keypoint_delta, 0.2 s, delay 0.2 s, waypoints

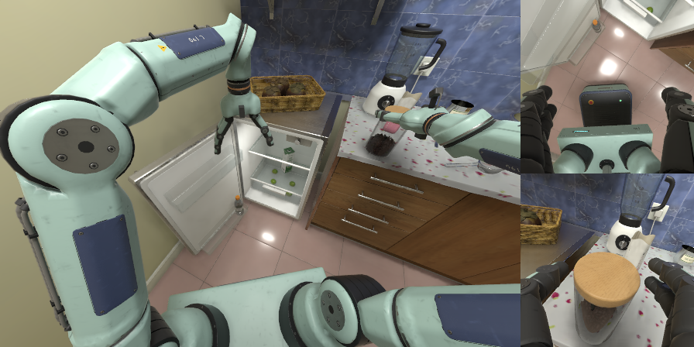R 498 301 570, 21 31 93, 98 -11 -18, 116, tips 0 -69 178, 15 70 179, -15 70 179. L -56 366 480, 0 100 0, 99 0 16, 152, tips 0 92 177, 15 -91 178, -15 -91 178. Camera 1333, 0 73 68, 100 0 0

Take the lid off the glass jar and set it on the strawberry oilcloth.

R500501506495501503512499496t500494499i500503499m500504499 L500500500
